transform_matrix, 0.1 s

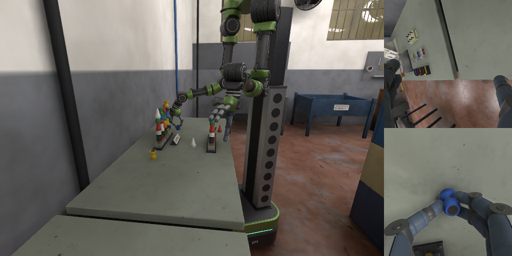R 462 -264 32, -14 4 -99, -94 31 14, 12, tips 0 -13 144, 12 17 146, -12 16 146. L 405 523 242, 52 49 -70, -51 -47 -72, 126, tips 0 75 145, 12 -74 147, -12 -74 147. Base. Camera 661 1187 462, -20 -93 -29, -98 21 0
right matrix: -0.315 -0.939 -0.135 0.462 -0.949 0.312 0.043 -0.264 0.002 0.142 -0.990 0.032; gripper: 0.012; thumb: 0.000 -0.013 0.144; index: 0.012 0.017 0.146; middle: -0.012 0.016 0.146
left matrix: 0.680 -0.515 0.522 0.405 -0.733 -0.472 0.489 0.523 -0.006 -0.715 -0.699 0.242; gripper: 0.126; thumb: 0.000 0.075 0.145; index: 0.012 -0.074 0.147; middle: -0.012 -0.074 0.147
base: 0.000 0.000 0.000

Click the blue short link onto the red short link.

right matrix: -0.315 -0.939 -0.135 0.462 -0.949 0.312 0.043 -0.264 0.002 0.142 -0.990 0.039; gripper: 0.000; thumb: 0.000 0.003 0.137; index: 0.012 0.003 0.141; middle: -0.012 0.003 0.141
left matrix: 0.680 -0.515 0.522 0.405 -0.733 -0.472 0.489 0.523 -0.005 -0.716 -0.698 0.242
